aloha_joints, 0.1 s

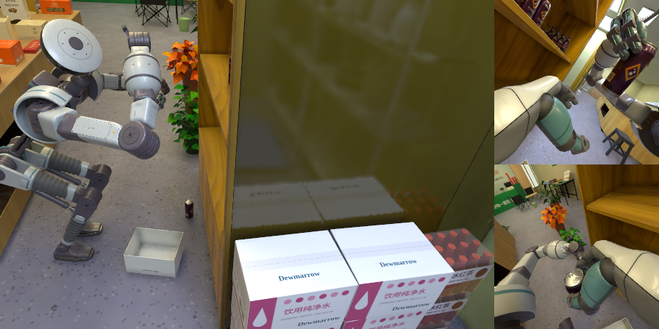R joints 134 32 -49 124 -63 79 -110, 434 85 1087, -62 29 -72, 62 75 -24, 49, tips 21 23 153, 29 92 154, 5 94 154. L joints 54 69 -14 134 144 -47 1, 467 115 879, -57 -77 -30, -73 64 -26, 82, tips 21 -7 153, 30 -109 155, 6 -110 155. Torso joints 171. Base. Camera 804 -1531 1657, 11 82 -56, 99 -8 7
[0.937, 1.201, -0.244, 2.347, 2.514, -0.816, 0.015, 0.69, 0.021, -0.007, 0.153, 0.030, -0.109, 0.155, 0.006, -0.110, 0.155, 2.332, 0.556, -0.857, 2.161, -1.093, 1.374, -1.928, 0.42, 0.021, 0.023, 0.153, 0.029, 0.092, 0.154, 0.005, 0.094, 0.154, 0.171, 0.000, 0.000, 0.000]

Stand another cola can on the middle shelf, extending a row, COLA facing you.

[0.735, 1.265, -0.183, 2.380, 2.479, -0.665, -0.024, 0.69, 0.021, -0.006, 0.153, 0.030, -0.109, 0.155, 0.005, -0.110, 0.155, 2.378, 0.597, -0.868, 2.150, -1.148, 1.362, -1.842, 0.29, 0.023, 0.053, 0.146, 0.029, 0.071, 0.150, 0.006, 0.081, 0.151, 0.170, 0.000, 0.000, 0.000]
